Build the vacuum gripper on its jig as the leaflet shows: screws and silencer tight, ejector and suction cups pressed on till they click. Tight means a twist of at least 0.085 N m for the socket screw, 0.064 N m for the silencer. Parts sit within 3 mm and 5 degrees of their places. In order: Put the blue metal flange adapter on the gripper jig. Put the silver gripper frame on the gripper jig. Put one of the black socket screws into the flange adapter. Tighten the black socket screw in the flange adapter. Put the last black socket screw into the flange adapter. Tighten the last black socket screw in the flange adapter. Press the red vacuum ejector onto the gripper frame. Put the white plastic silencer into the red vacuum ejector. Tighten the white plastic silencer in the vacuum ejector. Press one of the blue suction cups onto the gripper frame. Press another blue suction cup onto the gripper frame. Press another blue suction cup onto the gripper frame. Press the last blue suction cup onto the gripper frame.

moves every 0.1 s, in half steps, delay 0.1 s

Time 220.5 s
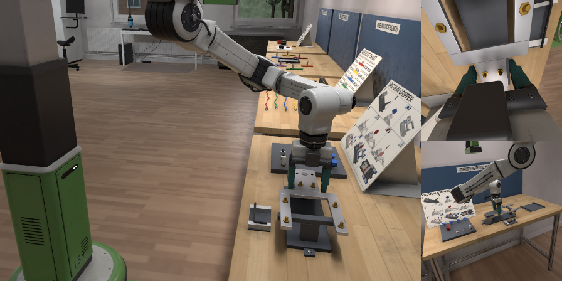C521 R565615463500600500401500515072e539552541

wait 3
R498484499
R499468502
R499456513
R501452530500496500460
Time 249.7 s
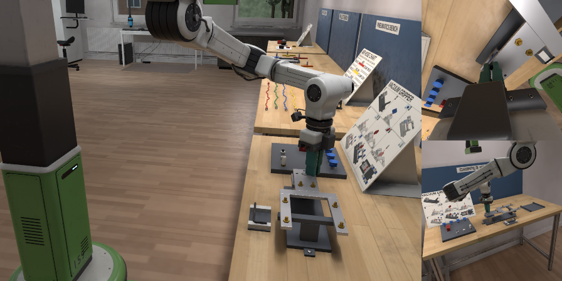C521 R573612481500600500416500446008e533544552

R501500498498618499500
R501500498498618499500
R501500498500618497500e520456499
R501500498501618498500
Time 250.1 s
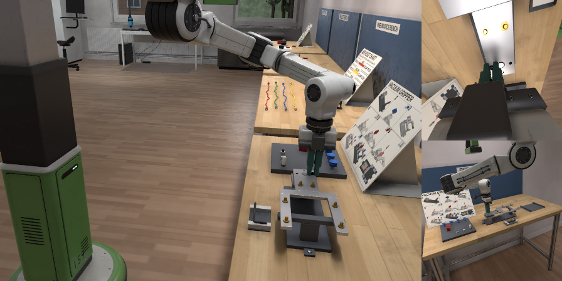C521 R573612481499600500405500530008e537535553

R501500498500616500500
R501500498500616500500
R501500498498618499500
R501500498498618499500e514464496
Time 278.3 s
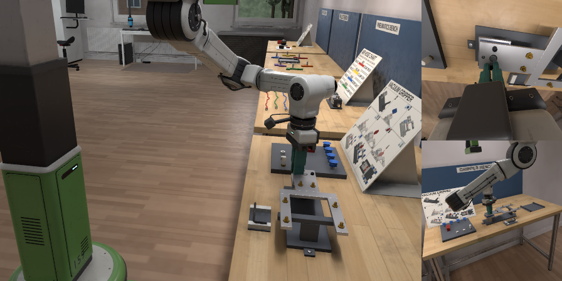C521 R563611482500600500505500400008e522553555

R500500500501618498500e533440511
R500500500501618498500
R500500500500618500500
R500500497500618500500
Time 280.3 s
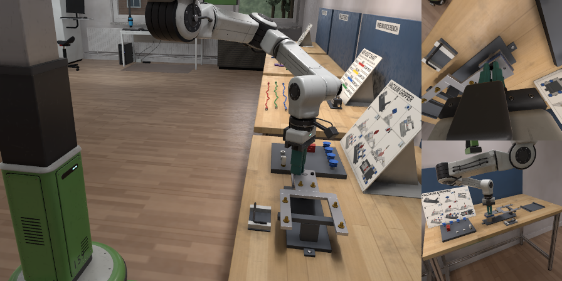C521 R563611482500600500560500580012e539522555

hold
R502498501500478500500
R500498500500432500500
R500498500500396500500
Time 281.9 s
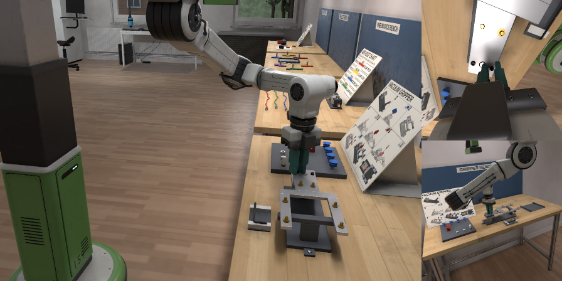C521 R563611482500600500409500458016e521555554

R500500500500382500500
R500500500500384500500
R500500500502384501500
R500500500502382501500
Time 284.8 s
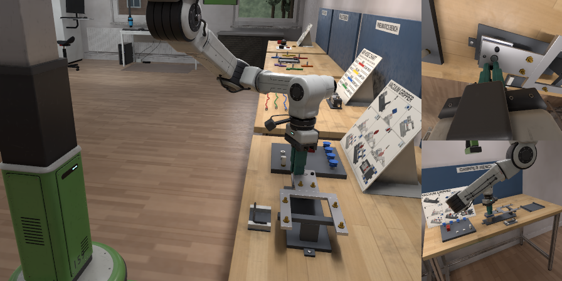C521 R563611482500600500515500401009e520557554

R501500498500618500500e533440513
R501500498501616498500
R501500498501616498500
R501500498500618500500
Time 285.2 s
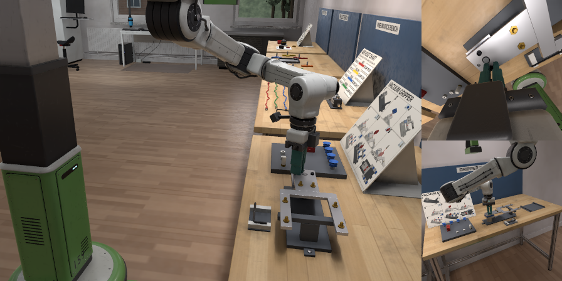C521 R563612482500600500434500425009e527544557

R501500498500618500500e530444502
R500500497498618499500
R500500497498618499500
R498500499500618500500
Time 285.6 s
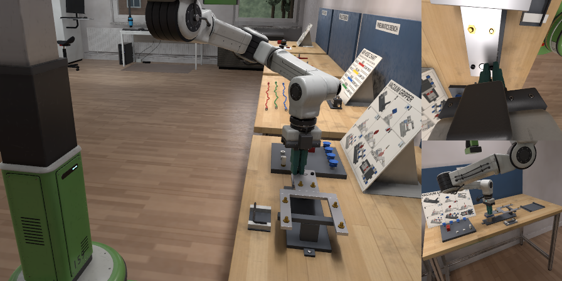C521 R563612482500600500400500503009e533533557

R498500499500618500500
R498500499500616500500
R498500499500612500500e508486497
R498500499500610500500
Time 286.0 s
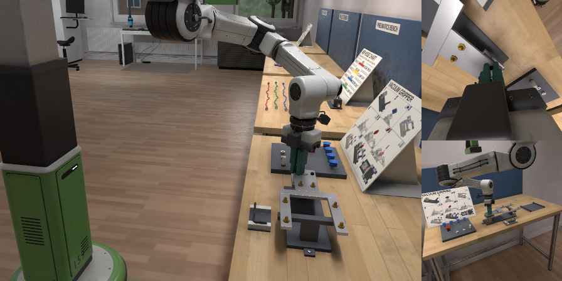C521 R563612482500600500430500571009e538524556

R498500499500608500500e499502502
R498500499500608500500e497502503
R498500499499606502500e493514502
R498500499499606502500
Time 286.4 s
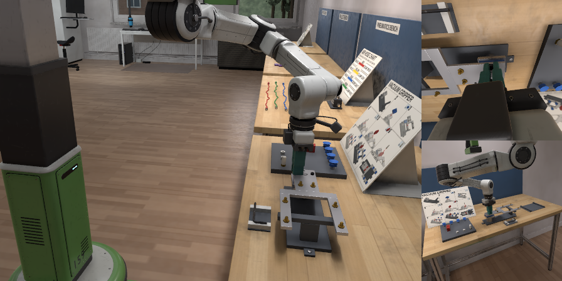C521 R563612482500600501513499599009e538523555

R498500499500586500515
R498500499500546500507
hold
hold
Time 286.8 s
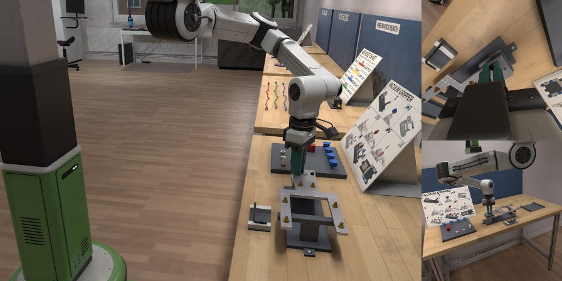C521 R563612482500600500559500581015e539521555

R502498501500478500500
R502498501500432500500
R500500500500396500500
R500500500500384500500
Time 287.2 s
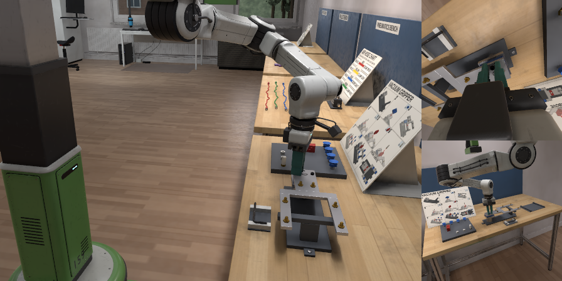C521 R563612482500600500530500595016e538524555

R500500500500382500500
R500498500500382500500
R500498500500382500500
R500500500500382500500
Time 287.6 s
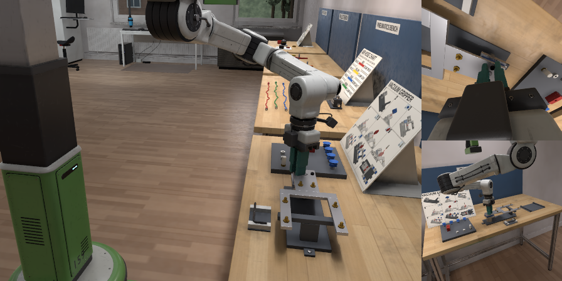C521 R563611482500600500446500584016e532534557

R500500500501382498500
R500500500503382500500
R498500499500382500500
R498500499500382500500
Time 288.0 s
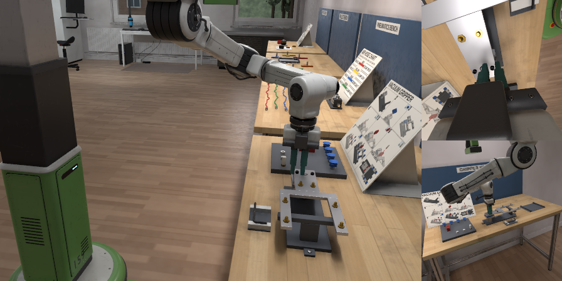C521 R563611482500600500403500523016e527545556

R500500500500384500500
R500500500500384500500
R500500500500382500500
R500500500500382500500
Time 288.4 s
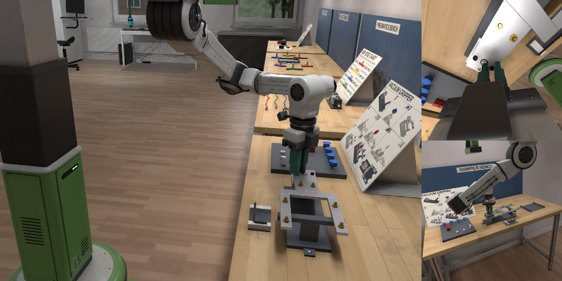C521 R563612482500600500420500440016e520558553

R500500500500384500500
R497500500500384500500
R498500499502382501500e472556457
R500500500500382500500
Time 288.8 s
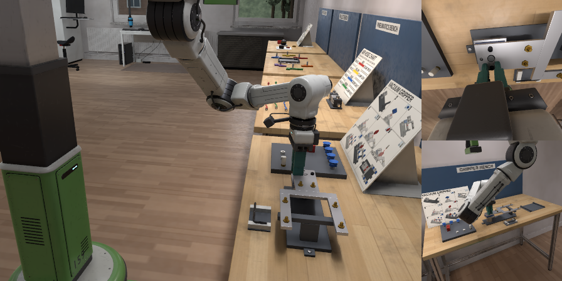C521 R563612482500600500506500400016e512572545

R500500500500382500500e473550452
R500498500500382500500e487530470
R500498500500384500500e498510490
R500500500500384500500e501500498
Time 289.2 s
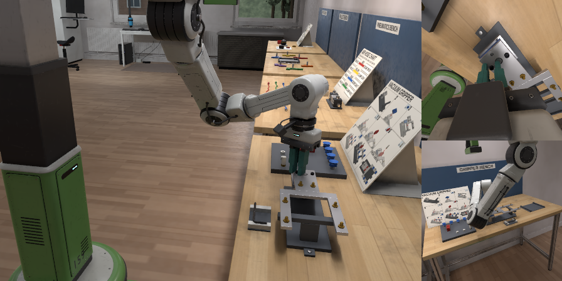C521 R563611482500600500581500441016e507581537

R500500500500382500500e500498500
R500500500500382500500e500498500
R500500500500404500484e500500500
R498500499500450500500
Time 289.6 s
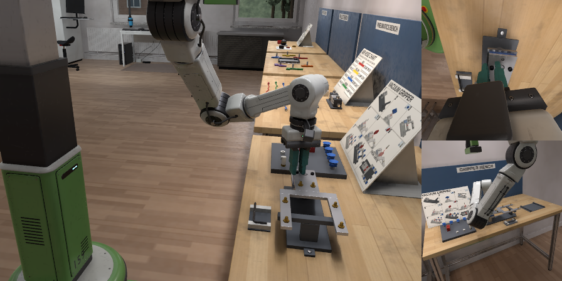C521 R563612482500600500597500522016e507582536

hold
hold
hold
hold
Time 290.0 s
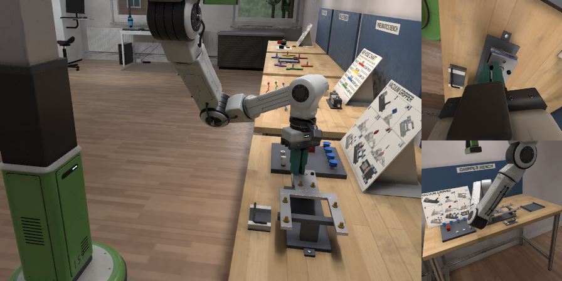C521 R563612482500600500594500535009e506582536

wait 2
R500498500500548500500e516474527
R500498500500598500500
R500500500500616500500e535438554
R500500500500618500500
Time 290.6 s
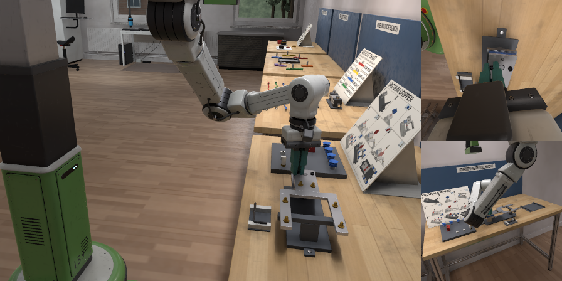C521 R563612482500600500599500512009e509577541

R500500500500618500500
R500500500501618498500e536436537
R500500500501618498500
R500500500502618501500
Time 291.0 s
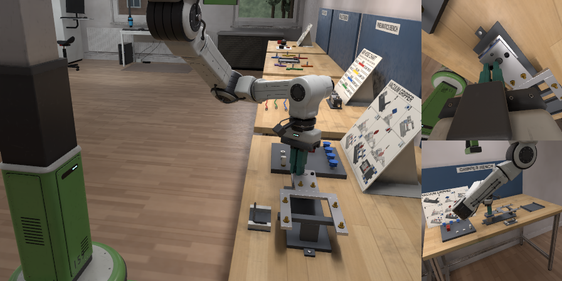C521 R563612482500600500564499424009e517564551

R500500500502618501500
R501500498500616500500e532440518
R501500498498616499500
R501500498498618499500
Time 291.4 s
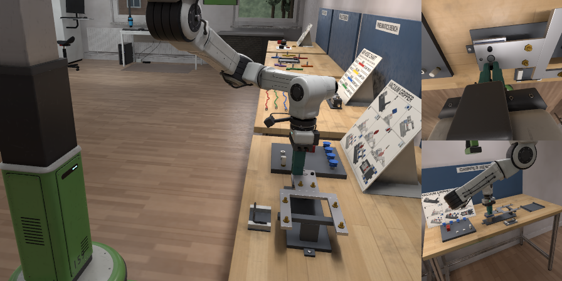C521 R563612482499600500493500400009e524551555

R501500498501618498500e532442509
R501500498501618498500
R501500498500618500500
R500500497498618499500
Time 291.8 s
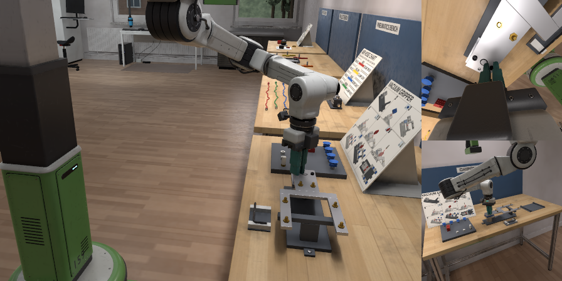C521 R563612482500600500413500451009e530538557

R500500497498618499500
R500500497500618500500e528452492
R500500497500616500500
R500500497500616500500
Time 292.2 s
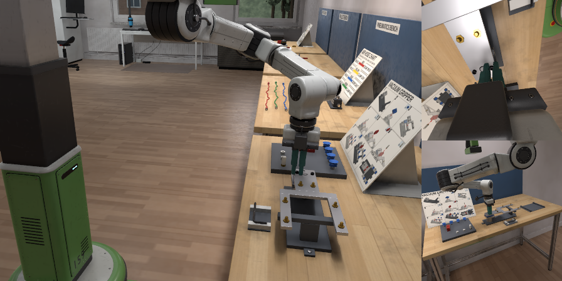C521 R563612483500600500403500525009e536528556

R500500497500614500500e507488498
R498500499500610500500
R498500499497608500500e496502502
R498500499499606502500e496502505
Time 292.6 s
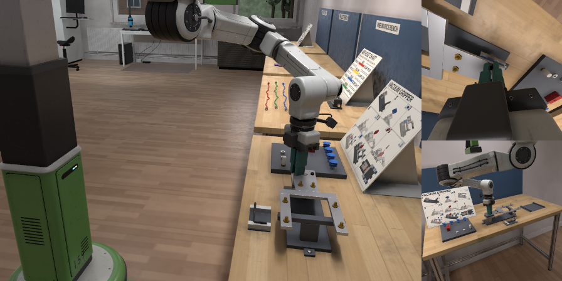C521 R563612482500600501464499593009e539523555

R498500499500606500500e497508500
R498500499500608500500e499502502
R498500499500586500514
R498498499500544500507
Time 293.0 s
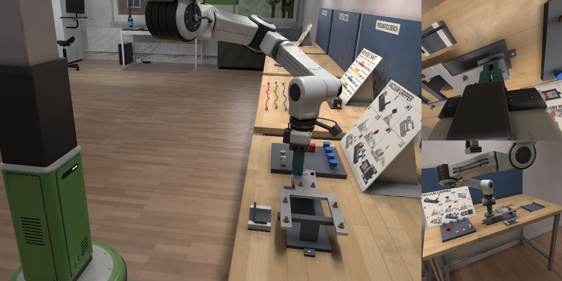C521 R563612482500600500533500595009e538523555

hold
R498498499499502502500
hold
hold
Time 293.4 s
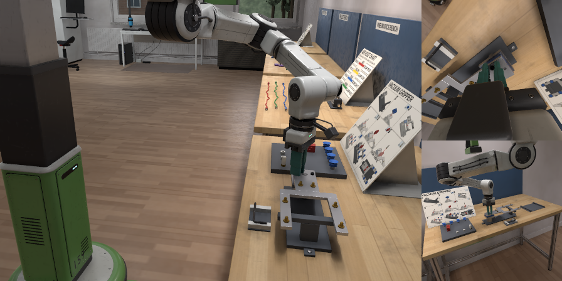C521 R563612482500600500559500580016e539522555

R500500500500476500500
R500500500500432500500
R500500500500396500500
R500500500500384500500
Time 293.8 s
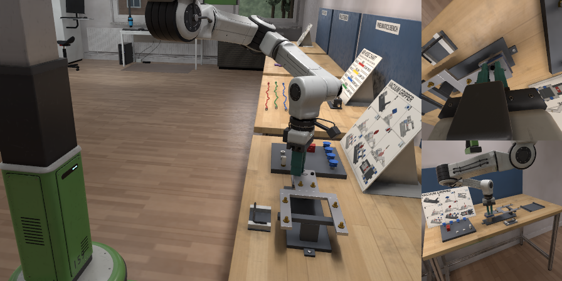C521 R563612482500600500540500592016e537525556

R500500500500382500500
R499498502501382498500
R500498500503382500500
R500500500500382500500
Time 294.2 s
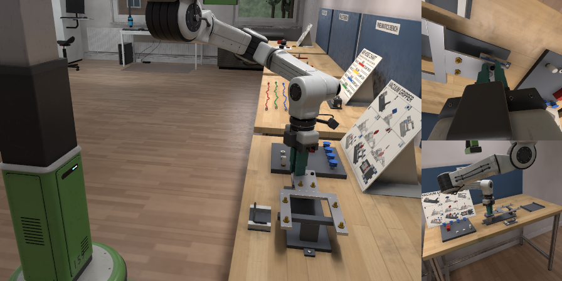C521 R563612482500600500455500589016e532535557

R500500500500384500500
R500500500500384500500
R500500500500382500500
R500500500500382500500
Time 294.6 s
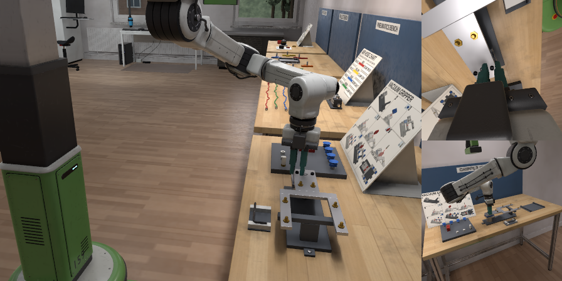C521 R563612482500600500403500523016e526546556

R500500500500382500500
R500500500500382500500e473552479
R498500499502382501500
R498500499502384501500
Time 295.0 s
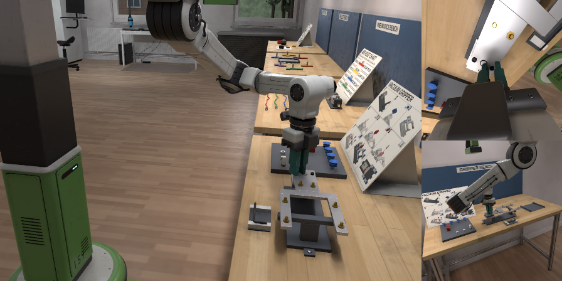C521 R563612482500600500420500439016e519558553

R500500500500384500500
R500500500500382500500
R500500500500382500500
R498500499500384500500
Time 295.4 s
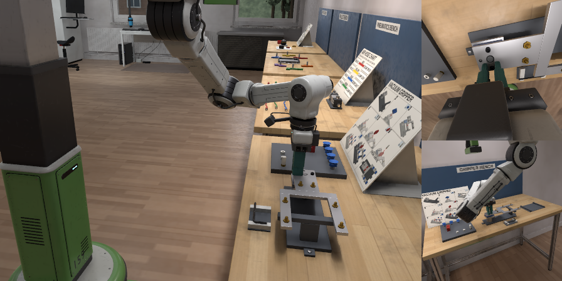C521 R563612482500600500496500400016e512572545

R499498502500382500500e474548454
R500500500500382500500e487526473
R500500500502384501500e498508490
R500500500502384501500e501500498
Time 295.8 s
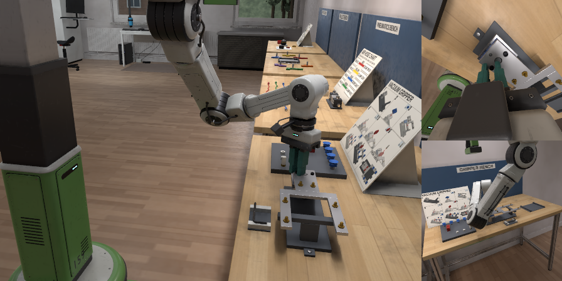C521 R563612482500600499574499433016e506582537

R500500500500382500500e500500500
R500500500500382500500e499500502
R500498500500404500484e500500500
R500498500500450500500
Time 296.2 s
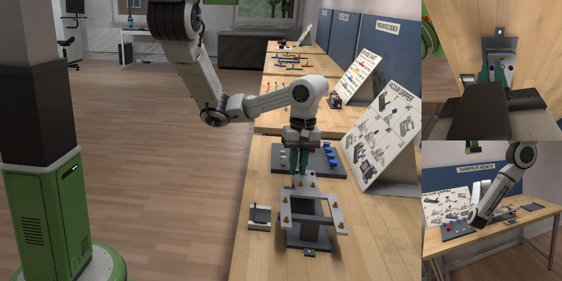C521 R563612482500600500599500513016e506582536

hold
hold
hold
hold
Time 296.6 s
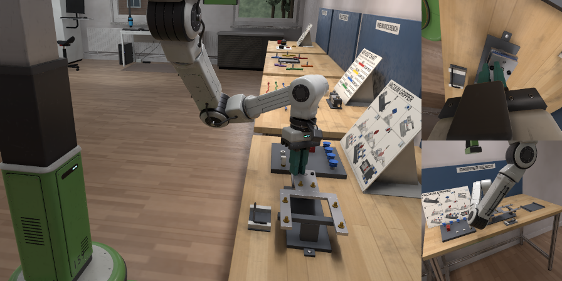C521 R563612482500600500594500535009e506582536

hold
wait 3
R500500500501548498500e515474529
R500500500501596498500
R500500500500616500500e535438554
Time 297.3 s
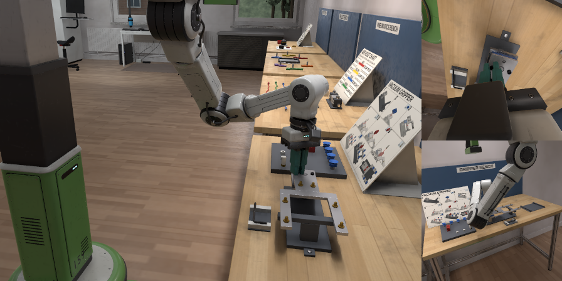C521 R563612482500600500598500522008e507580538

R500500500500618500500
R500500500500618500500
R500500500501618498500e536436537
R498500499501618498500
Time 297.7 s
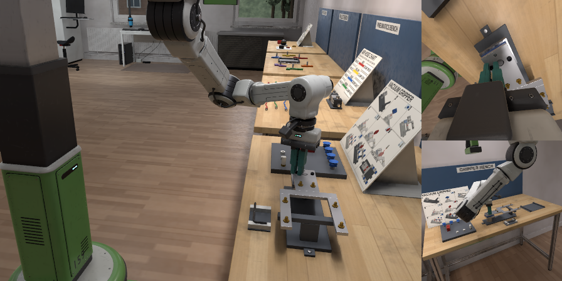C521 R563612482500600499580500440008e514568548

R500500500500618500500
R500500500502618501500e537436522
R500500500501618498500
R500500500501618498500
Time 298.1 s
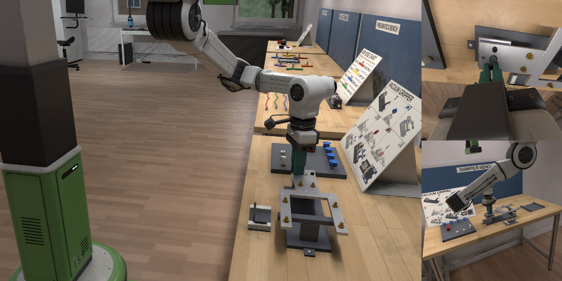C521 R563612482500600499515499401008e522554554

R500500500500618500500
R500500500500618500500e533442505
R498500499501618498500
R498500499501618498500
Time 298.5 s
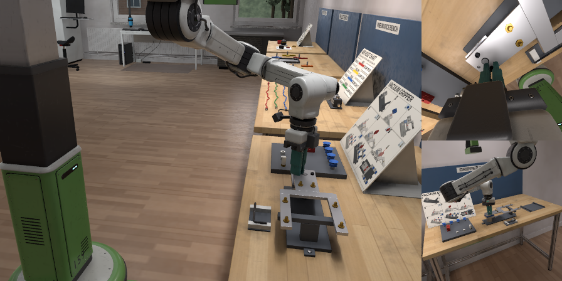C521 R563612482500600499426499433008e528542557

R498500499500618500500
R500498500500618500500
R500500500500618500500e527450494
R500500500500618500500
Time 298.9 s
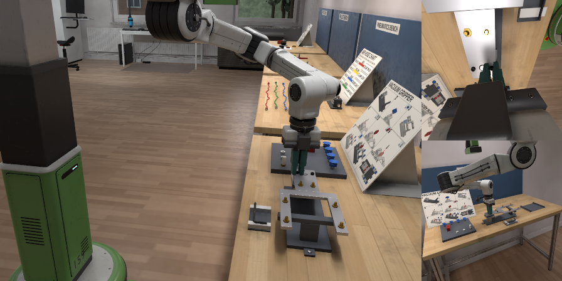C521 R563612482500600500401500514009e534531557

R500500500500618500500
R500500500500614500500e508486497
R500500500500610500500
R500500500500608500500e499502502
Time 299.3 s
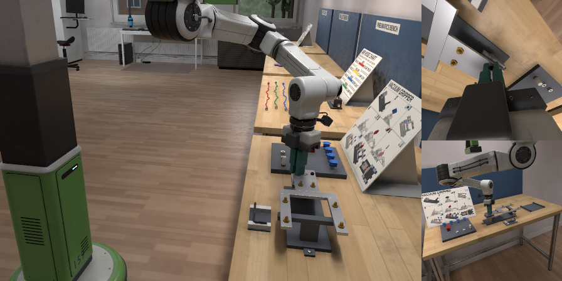C521 R563612482500600500446500584009e538523555

R501500498500608500500e497504503
R501500498498608499500e496506502
R501500498498608499500e497504500
R498500499500588500515
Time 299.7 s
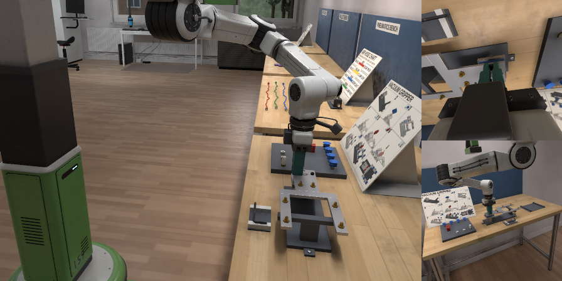C521 R563612482500600500523500597009e538523555

R498500499500546500507
hold
hold
hold
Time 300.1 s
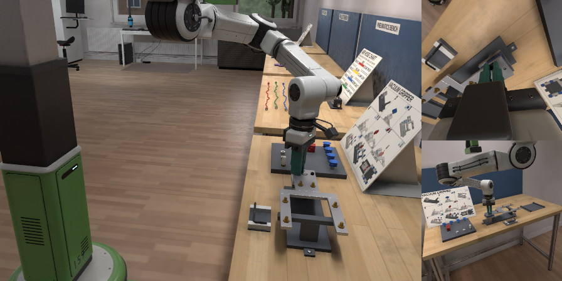C521 R563612482500600500559500581012e539522555

hold
hold
hold
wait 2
R500492500e496506502
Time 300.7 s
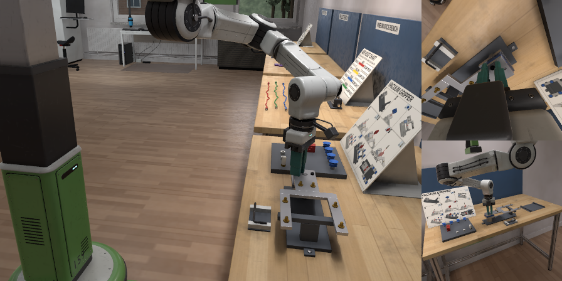C521 R563612482500600500559500581016e539522555

R500484500500494500484e492510503
R500486500500456500500
R500494500500416500500
R500500500500396500500
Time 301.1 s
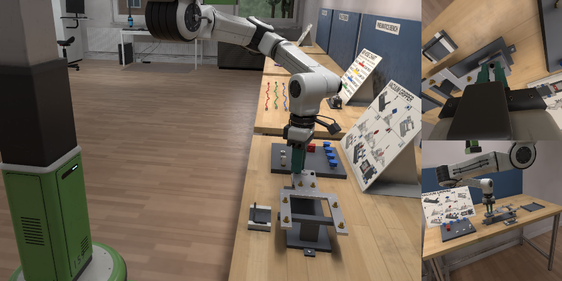C521 R563610482500600500540500592016e537525556

R500500500500394500500
R498500499500394500500
R498500499500400500500
R500500500500436500500
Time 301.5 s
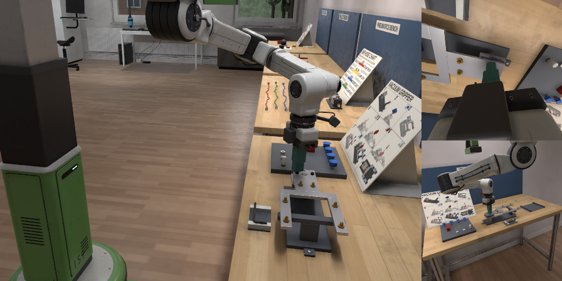C521 R563610482500600500463500593000e532534557

hold
hold
hold
R498504499500500500500
R498508499
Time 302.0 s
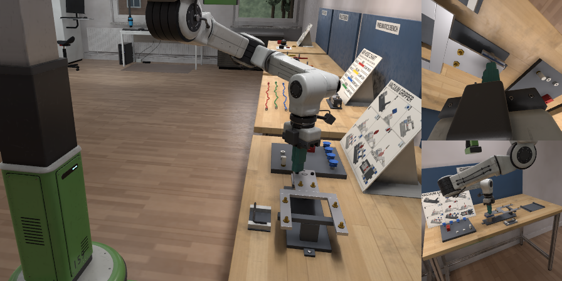C521 R563610482500600500446500584000e531537557

R500510500
R500512500
R500516500
R500520500
R500524500
R500528500500504500500
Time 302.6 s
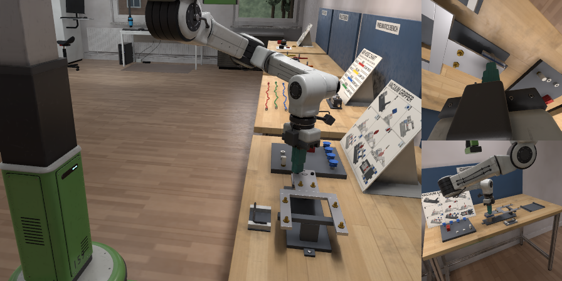C521 R563611482500600500446500584000e530537557

R500530500500522500500
R500530500502542501500
R500530500502554501500
R500530500500556500500
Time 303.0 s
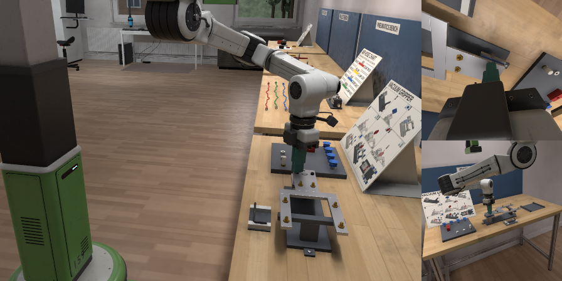C521 R563611482500600500459500591000e532536557

R500530500500556500500
R499530502500556500500
R500530503500556500500
R502530501500554500500
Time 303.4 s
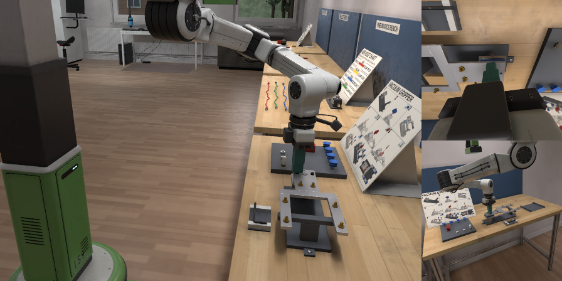C521 R563611482500600500503500600000e534531557

R502530501500554500500
R502530501500556500500
R502530501500556500500
R502528501500552500500
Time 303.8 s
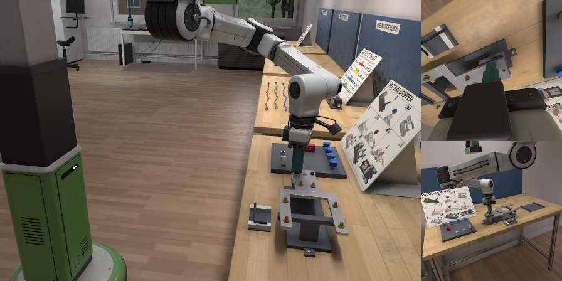C521 R562611482500600500542500591000e536526556

R503524500500534500500
R503518500
R503512500
R503506500
